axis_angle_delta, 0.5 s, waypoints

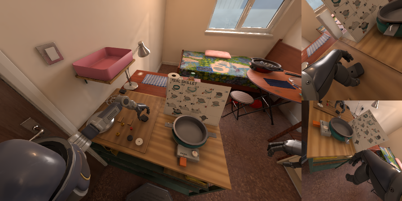R 415 -477 180, 0 0 -100, 65 76 0, 34, tips 15 22 124, 24 71 125, 6 71 125, -10 40 66, -21 39 60. L 554 215 51, -9 -18 -98, -89 45 0, 68, tips 15 -5 124, 23 -87 125, 6 -88 125, -10 -40 66, -21 -39 59. Base. Camera 112 23 676, 69 21 -69, 30 -96 0

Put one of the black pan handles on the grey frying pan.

right thumb: 0.0 -0.1 0.0; index: 0.0 0.0 0.0; middle: 0.0 0.0 0.0; ring: 0.0 0.0 0.0; little: 0.0 0.0 0.0
left position: 0.0 -0.1 -2.3; rotation: -0.66 -0.13 -0.74 0.7; gripper: 5.2; thumb: 0.0 -0.7 0.0; index: 0.1 1.0 0.0; middle: 0.0 0.9 0.0; ring: 0.0 0.0 0.0; little: 0.0 -0.1 -0.1
base: 0.0 0.0 0.0
